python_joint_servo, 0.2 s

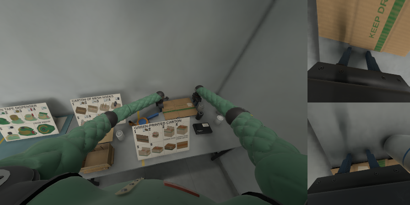R joints 56 25 -68 37 60 -69 -94, 978 -401 794, 2 -8 -100, -96 -29 0, 44. L joints 47 13 -66 63 50 -77 -29, 857 -6 793, 2 -7 -100, -96 -29 0, 44. Torso joints 916. Base. Camera 149 4 1674, 67 6 -74, 9 -100 0
right.servo_j([0.982, 0.429, -1.180, 0.651, 1.048, -1.209, -1.640])
right.gripper.move(0.044)
left.servo_j([0.823, 0.229, -1.149, 1.101, 0.865, -1.344, -0.506])
left.gripper.move(0.044)
torso.move(0.916)
base.move(0.000, 0.000, 0.000)

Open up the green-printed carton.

right.servo_j([0.980, 0.432, -1.181, 0.662, 1.046, -1.211, -1.632])
left.servo_j([0.826, 0.223, -1.151, 1.095, 0.862, -1.341, -0.509])
